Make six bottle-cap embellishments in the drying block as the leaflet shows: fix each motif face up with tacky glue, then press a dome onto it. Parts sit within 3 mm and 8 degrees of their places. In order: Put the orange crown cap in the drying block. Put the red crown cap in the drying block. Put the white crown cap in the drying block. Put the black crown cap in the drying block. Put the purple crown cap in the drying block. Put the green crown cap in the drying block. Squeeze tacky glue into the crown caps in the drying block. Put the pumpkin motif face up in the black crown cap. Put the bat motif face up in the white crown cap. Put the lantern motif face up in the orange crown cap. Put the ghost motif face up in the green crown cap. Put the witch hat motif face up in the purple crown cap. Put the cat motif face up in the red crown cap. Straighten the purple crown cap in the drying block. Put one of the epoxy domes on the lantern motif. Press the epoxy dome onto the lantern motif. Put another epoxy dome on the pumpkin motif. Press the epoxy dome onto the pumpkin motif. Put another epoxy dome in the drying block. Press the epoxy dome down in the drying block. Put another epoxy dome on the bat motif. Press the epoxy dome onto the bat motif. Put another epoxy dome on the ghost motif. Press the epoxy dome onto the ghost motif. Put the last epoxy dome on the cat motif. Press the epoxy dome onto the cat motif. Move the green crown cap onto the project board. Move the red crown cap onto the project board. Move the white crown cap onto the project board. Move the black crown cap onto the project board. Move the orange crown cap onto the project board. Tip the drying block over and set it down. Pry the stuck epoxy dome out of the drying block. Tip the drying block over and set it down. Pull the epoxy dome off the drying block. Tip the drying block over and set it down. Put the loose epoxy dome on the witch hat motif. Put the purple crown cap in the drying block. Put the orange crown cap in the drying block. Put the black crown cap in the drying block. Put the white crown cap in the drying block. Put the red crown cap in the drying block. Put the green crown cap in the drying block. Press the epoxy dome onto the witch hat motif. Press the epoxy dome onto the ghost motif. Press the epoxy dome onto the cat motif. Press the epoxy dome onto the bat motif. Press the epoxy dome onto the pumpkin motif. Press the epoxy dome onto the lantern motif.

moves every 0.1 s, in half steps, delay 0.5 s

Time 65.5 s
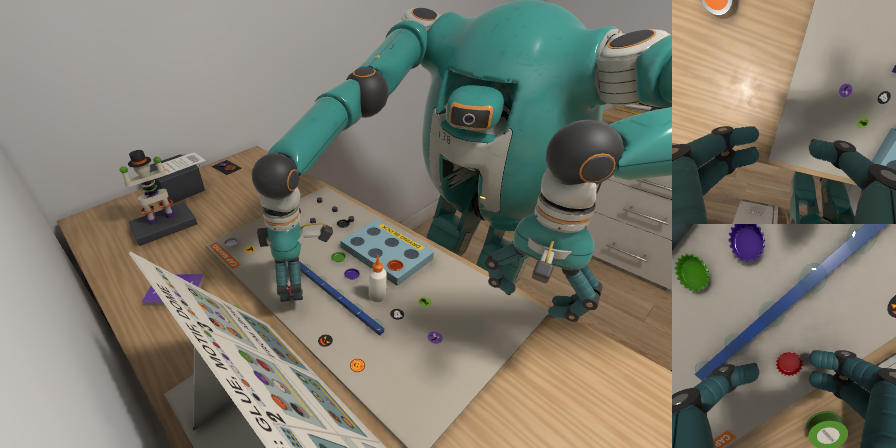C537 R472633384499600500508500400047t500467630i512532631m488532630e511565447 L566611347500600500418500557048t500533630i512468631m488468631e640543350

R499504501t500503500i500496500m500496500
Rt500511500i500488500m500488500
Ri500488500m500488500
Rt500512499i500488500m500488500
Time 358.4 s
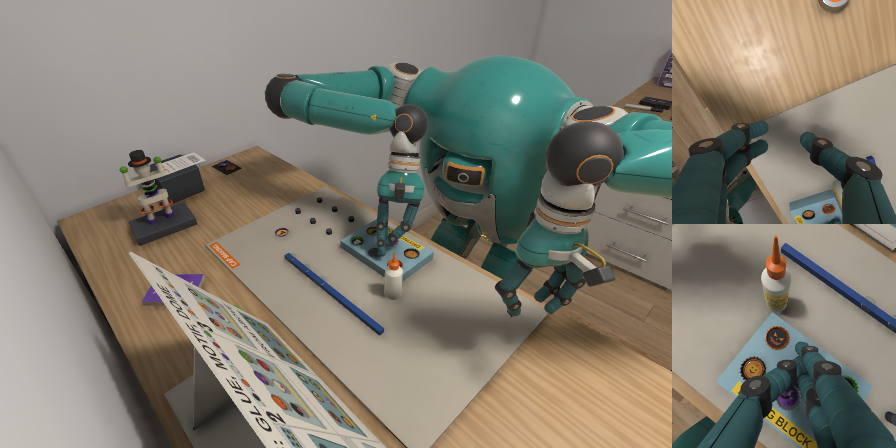C537 R522626402486590460402492516000t500518641i512521657m488521658e468571467 L566611347500600500404500473034t500526646i512475647m488475647e640563345

hold
hold
Rt500515487
R500502500
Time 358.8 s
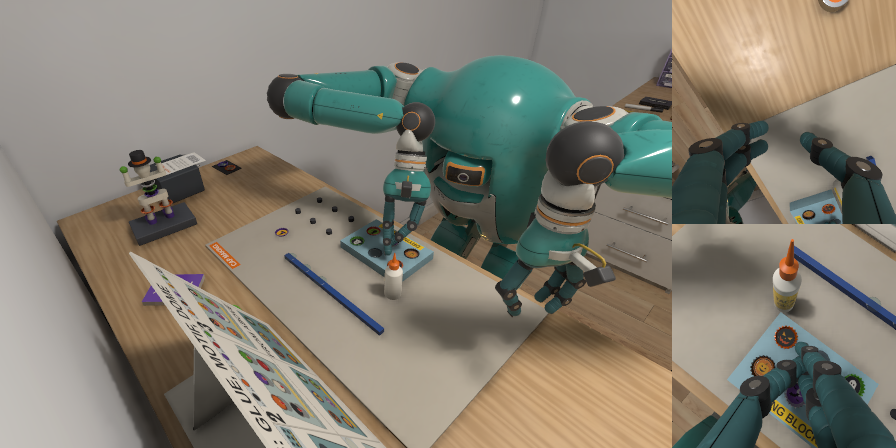C537 R525626402486590460402492516000t500518641i512521657m488521658e470571464 L566611347500600500404500473034t500526646i512475647m488475647e640563345

hold
Rt500517486
Rt500515487
Rt500516486
Rt500515487
Rt500515486
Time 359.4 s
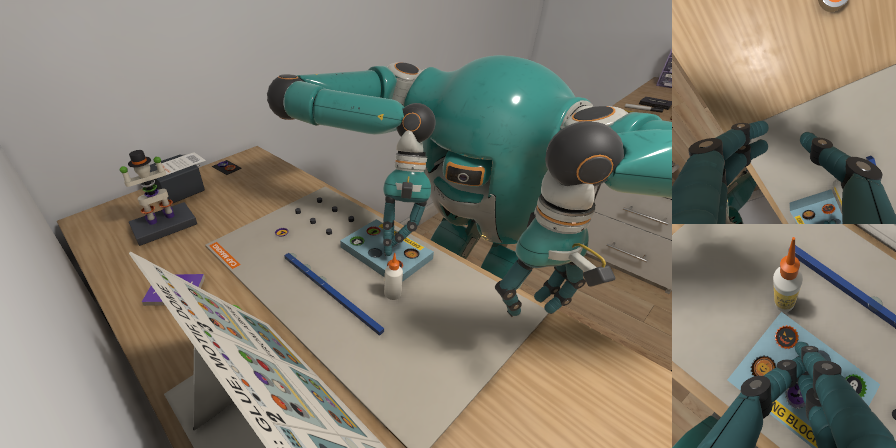C537 R525626402486590460402492516000t500519641i512521657m488521658e470571464 L566611347500600500404500473034t500526646i512475647m488475647e640563345

R500502500t500515487
Rt500515486
Rt500515487
Rt500515486
hold
hold
Rt500515487
R500502500
Rt500515488
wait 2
Rt500515487
R500502500
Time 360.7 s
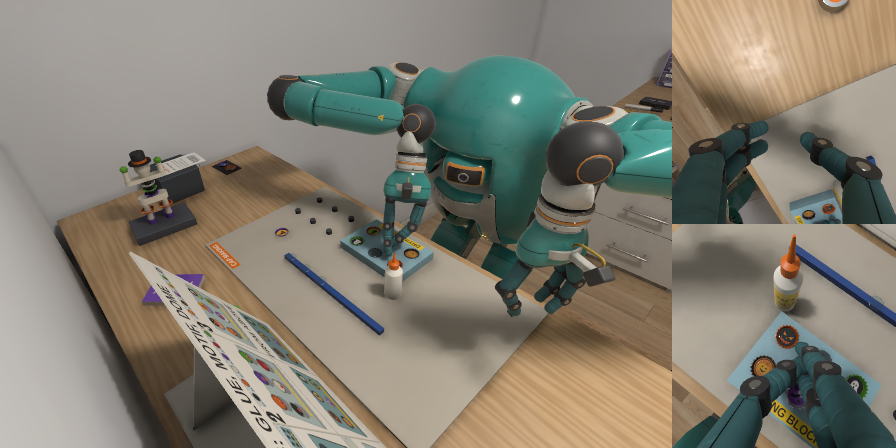C537 R525627402486590460402492516000t500518641i512521657m488521658e470572464 L566611347500600500404500473034t500526646i512475647m488475647e640563345

hold
Rt500517486
Rt500515487
Rt500516486
Rt500515487
R500498500t500515486
R499494501499502499500t500515487
R496492502493502493500t500515486e489494520
R494492503488502486500t500515487e476506538
R493494504487502482500e473520543
R494498503490502482500t500514488e477520539
R497498500494502489500t500515488
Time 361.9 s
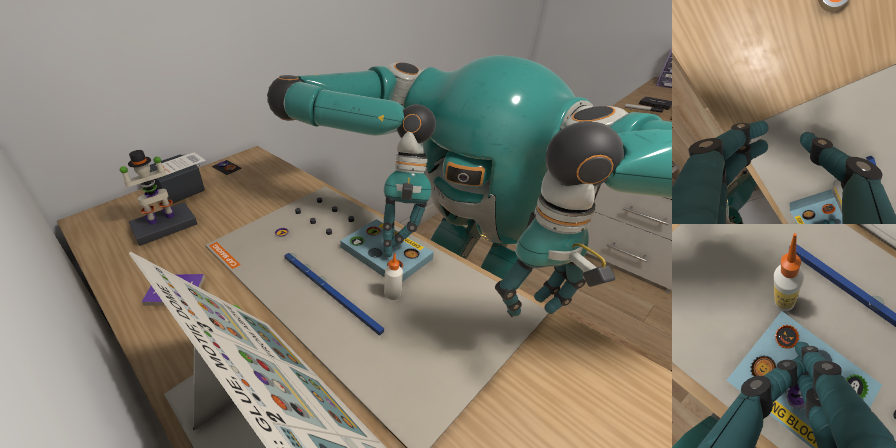C537 R525627402486591460402492516000t500519641i512521657m488521658e470572464 L566611347500600500404500473034t500526646i512475647m488475647e640563345

Rt500514489
Rt500515488
Rt500514488
Rt500515487
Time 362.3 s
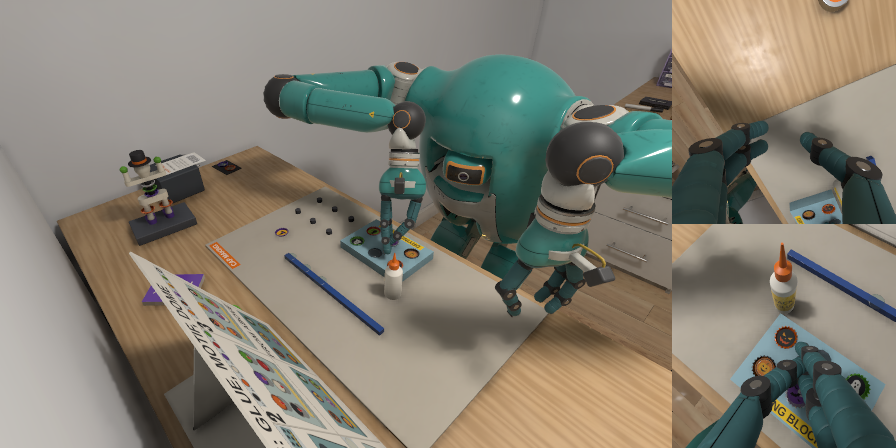C537 R524625402493588453402501518000t500519641i512521657m488521658e466573471 L566611347500600500404500473034t500526646i512475647m488475647e640563345

Rt500516486
Rt500514488
R500502500t500515486
R500504500t500516486
Rt500518483
Rt500515488
Rt500516486
Rt500516487
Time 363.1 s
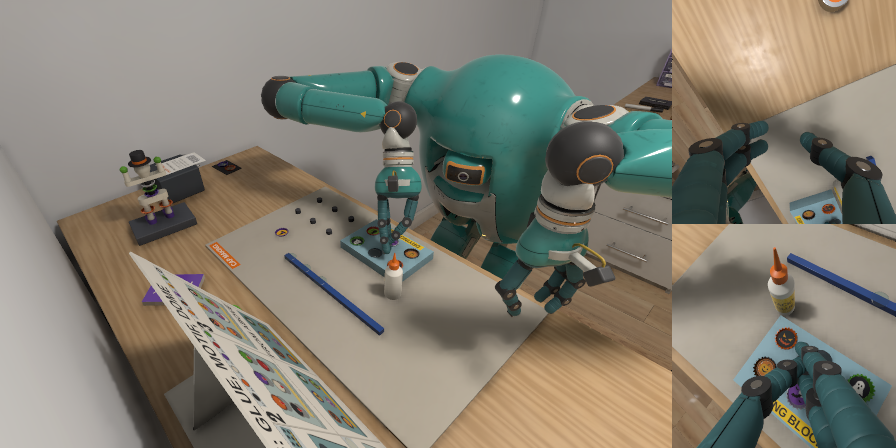C537 R524625402497587451402507518000t500519641i512521657m488521658e464574473 L566611347500600500404500473034t500526646i512475647m488475647e640563345

hold
Rt500516488
R500502500
Rt500516486
Rt500515487
hold
Rt500513489
Rt500514487
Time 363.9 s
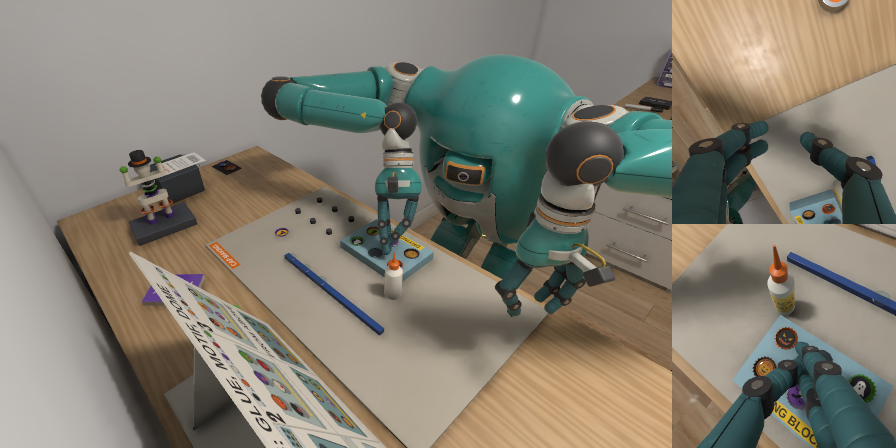C537 R524626402497587451402507518000t500519641i512522657m488522658e464575473 L566611347500600500404500473034t500526646i512475647m488475647e640563345

Rt500515487
Rt500518484
R500502500t500514488
Rt500516487
Rt500515488
Rt500514489
Rt500515487
R500498500
R497496500t500514488
R492496500t500516486
R489498500
R492500500t500513488
R497502500t500514488
Rt500515488
